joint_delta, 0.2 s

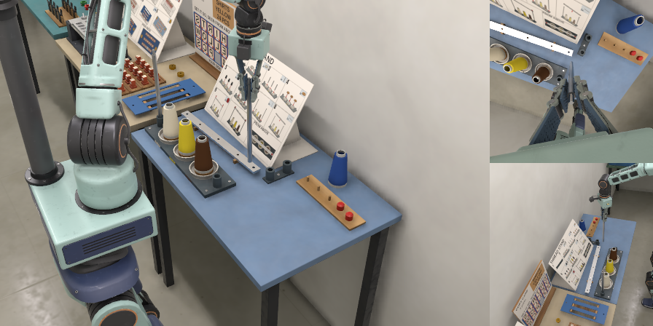R joints -57 32 -49 97 27 62 -42, 495 180 314, 1 0 -100, 67 -74 1, 13. Torso joints 437. Base. Camera -187 -1024 1151, 38 69 -62, 87 -49 0

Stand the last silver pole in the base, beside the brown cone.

R422442480593470460541487 B500500500
